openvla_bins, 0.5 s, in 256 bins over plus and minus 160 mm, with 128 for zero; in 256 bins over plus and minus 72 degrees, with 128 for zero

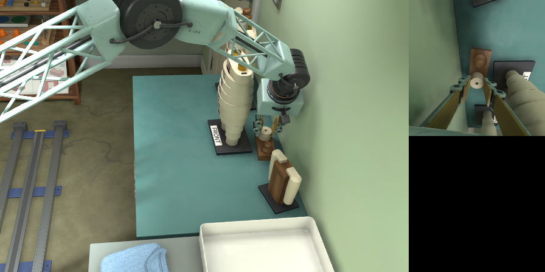R 203 -22 1477, -7 44 89, -100 -4 -5, 37. Base. Camera 1010, 7 -75 -66

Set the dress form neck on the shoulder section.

129 116 113 128 128 128 37 128 128 128
